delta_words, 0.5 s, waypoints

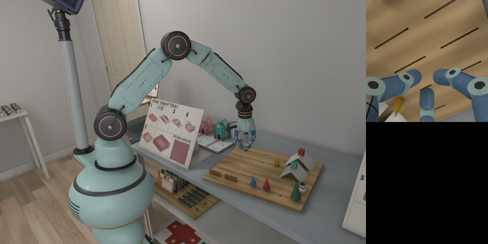R 222 575 1048, 0 100 2, 12 -2 99, 16, tips 0 -16 147, 15 9 147, -13 8 146. Base. Camera 701, -4 38 93, 99 10 0

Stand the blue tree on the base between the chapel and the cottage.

R left 2 down 31 near 149 tipnear 1 ccw 4 open 1i501501500m499500500 B500500500
